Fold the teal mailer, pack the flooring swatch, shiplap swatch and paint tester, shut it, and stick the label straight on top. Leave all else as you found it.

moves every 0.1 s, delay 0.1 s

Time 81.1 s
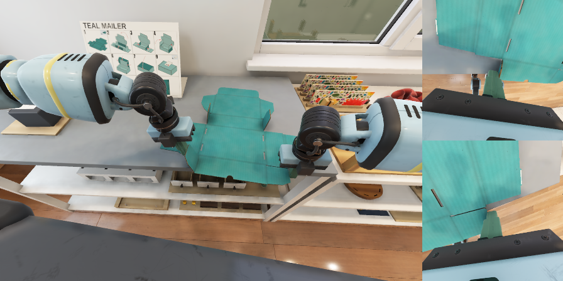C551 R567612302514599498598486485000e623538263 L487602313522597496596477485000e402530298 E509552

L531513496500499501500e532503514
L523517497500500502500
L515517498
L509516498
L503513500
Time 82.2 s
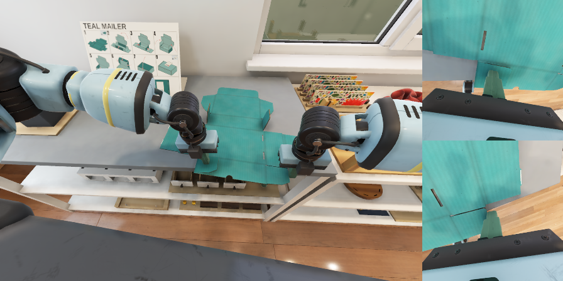C551 R567612302514599498598486485000e623538264 L499611312520598496597479485000e415534304 E509552

R493500502 L499509500
R493497502
R494494502500500502500
R494491502501500507500
R493490502502499513500
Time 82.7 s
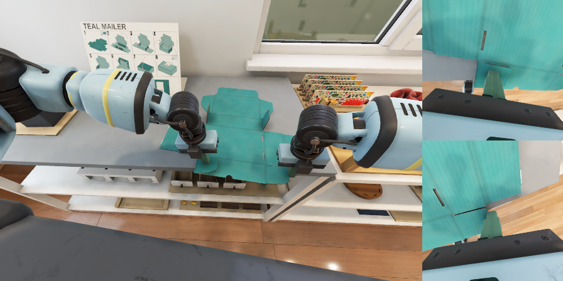C551 R567610302514599498598486484000e623538263 L499611312520598497597480485000e414534304 E509552

R491487502503499517500
R489484502503500519500
R486484503503500518500
R481487504502499515500
R471490505502499511500
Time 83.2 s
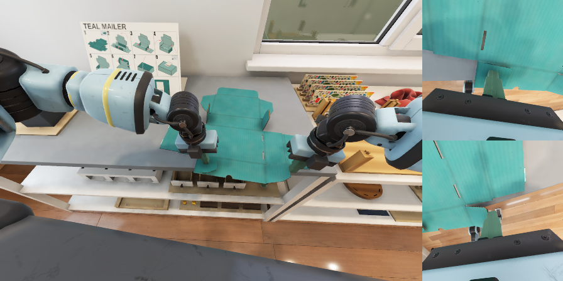C551 R563602303485599503598515484000e631539254 L499611312520598497597480485000e414534304 E509552

R461494507501499508500e487498517
R460501508500500503500 L500509500
R463508507500500499500 L500508500
R469515505500500498500 L500505500
R477517504 L500502500
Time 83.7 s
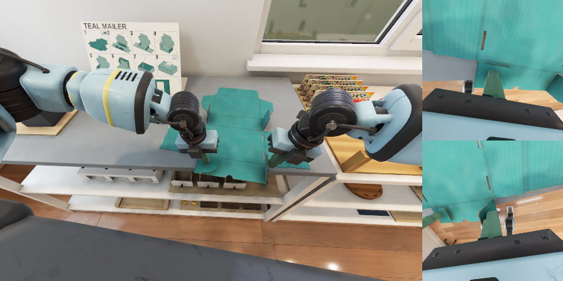C551 R544602305478598503596522485000e621539266 L499611312520598497597479485000e415534304 E509552

R486517503500500499500 L500501500
R492516502
R497513501
R500507500501500500526 L500499500501499500526
R505494497504501498500 L498490499505499501500
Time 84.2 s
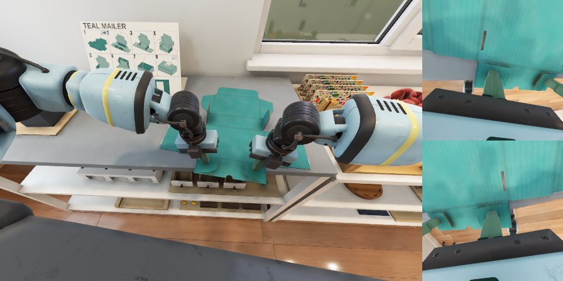C551 R538610306480598504597521485000e617543269 L499611312520598497597480485000e415534304 E509552

R511482495508501494540e509482493 L495480497510499502540
R514470493512502492540e510474491 L493471496514498503540
R514466491514503491532 L492469494516497504530
R512472489515502491500 L490475492517498504500
R510482489516501491500 L489483491518498504500e504478496
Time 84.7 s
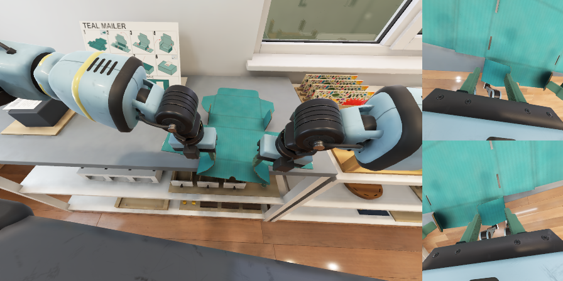C551 R544597303492597524598512485062e621532265 L496598310515597520598488485062e413521301 E509552

R508490490516501491500 L489490492518498504500e508483498
R507495492516501492491 L491496495518499503491e511489500
R505507500517501493500 L493508502518499502500
R504517507517501494488 L496517508517499501488
R502520509515500495500 L498520509515500500500
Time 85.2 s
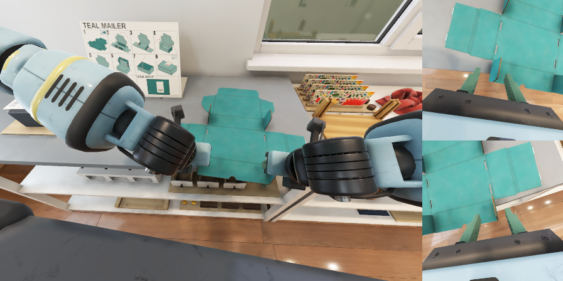C551 R548595300506584553599502485048e619532267 L491597308509585552599498485048e420519302 E509552

R502516507512500496500 L499516508513500500500
R501509503507500498500 L500509504508500500500
hold
hold
R499500500500500500460 L499500500500500500460
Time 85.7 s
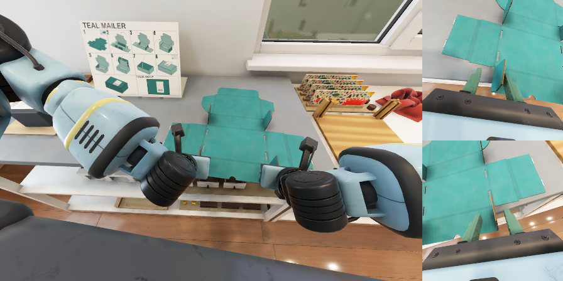C551 R549601302510575565599500485048e617537269 L490602310510576565599500485048e424524304 E509552

R499500500500500500460 L500500500500500500460
R500500500500500500460 L500500500500500500460
L500500500500500500467
hold
hold
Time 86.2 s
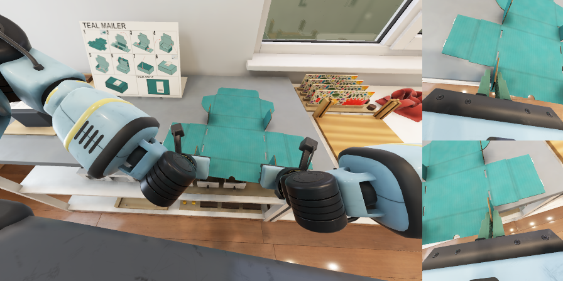C551 R548601302509575565599501485002e617537269 L491602310511575565599500484003e424524304 E509552

hold
hold
R500499505492500500500 L499499502493499502500
R497497508485500501500 L499497504486499504500
R497497508482500502500e499484499 L499496505482500504500
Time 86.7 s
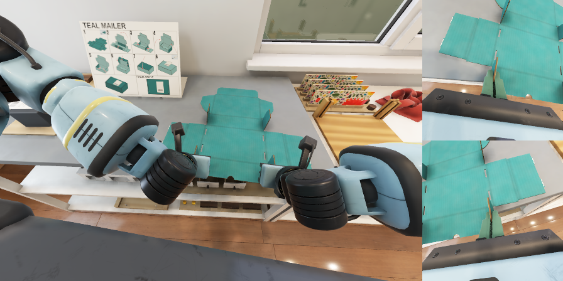C551 R548600303508580559599500486002e617535269 L491602311509580559599500485002e421521303 E509552

R498497507482501503500 L500496504481500502500
R498497505482501503500 L500496503481500502500
R498498505482501503500 L500497503481500502500
R499498505481501504500 L501497504481500501500
R499498506481501504500 L501497505481500501500e499502500
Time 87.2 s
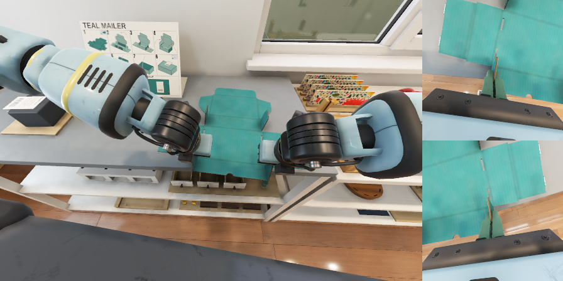C551 R547598307504597526599500486002e617530269 L490600314503597525599501485002e416519301 E509552

R498499506481501503500 L500498505481500502500e500502501
R498500505481501503500 L500499505481500502500
R498502505481501503500 L500500505481500502500
R498502505481501503500 L500501505481500502500
R499502505481501503500 L500501504482500502500
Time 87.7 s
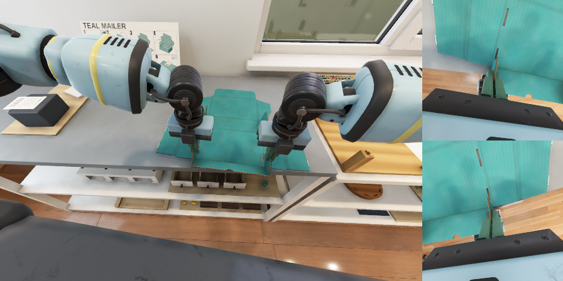C551 R546597309500600494599500487002e611532273 L490599316498600493599501485002e419523303 E509552

R499503505481501503500 L500502504482500502500
R499504505481502503500 L500503504481500502500
R498505504481502503500 L500504504481500502500
R498505504481501503500 L499504504481500502500
R498505504481501503500 L499505504482500502500
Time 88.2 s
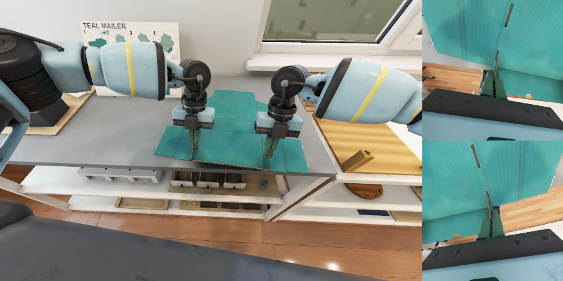C551 R546599312494591460599500486002e601539280 L489600319493591459599500485002e428533306 E509552

R499506503481501503500 L500505503482500502500
R499506503481500502500 L500506503482500503500
R498507503482500502500 L499507502482500503500
R498507502484501502526 L498507502484500502526
R499504500490501501500 L499504500490499501500
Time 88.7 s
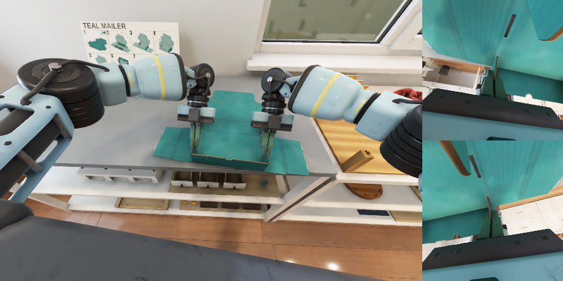C551 R545601314490572432599500486002e586549285 L489603321489572432599500484002e442545307 E509552

hold
R500501499
hold
hold
hold
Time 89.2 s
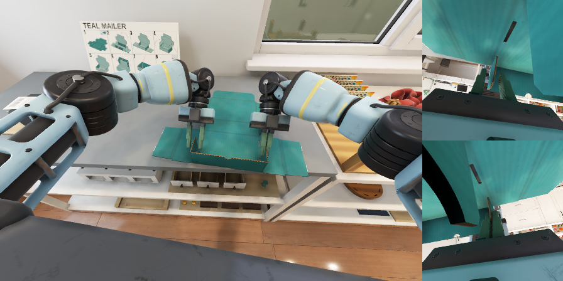C551 R545602314489569428599500485016e584550285 L489603321489568427599500485028e443546307 E509552

hold
R501499501 L500500502501500500500
R502497507505500499500 L500498508505500500500
R504495515510500499500 L500495515510500499500e498485501
R506494520514500498500 L498493520513500498500
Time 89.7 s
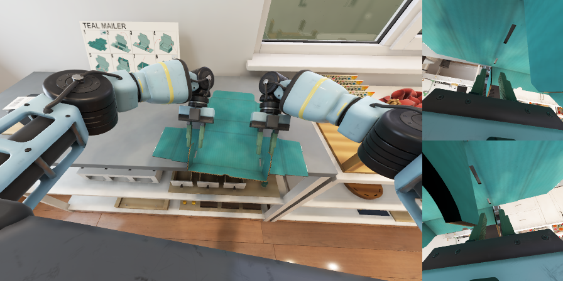C551 R546601316490572432599500485028e584548285 L489603323490572431599500485028e443543307 E509552

R505494520516500497493e508481499 L493493522515501498493
R500497514517500497500 L480497517515501500500
R495501507517500497490 L467500511514500501493
R492503502517500498500 L461502507513500502500
R491503501518500498494 L459502506513501502494
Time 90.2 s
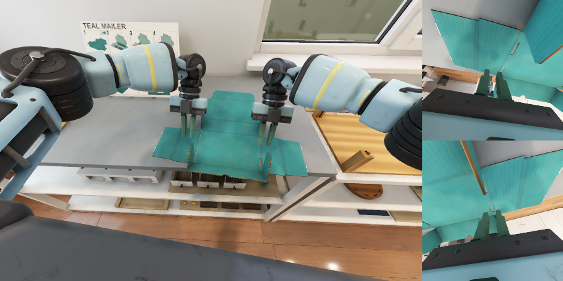C551 R545600323494591459599500486016e592540283 L476601332489589455599504485016e427534306 E509552

R492502502518500497500 L460502506513501502500
R492502502517500497497 L460501506513501502497e462486489
R491502502517500498500e510488495 L459501506513501502500e464486487
R492502501516500498495 L460502506513501502495
R494506501513500499500 L468507506513501502500
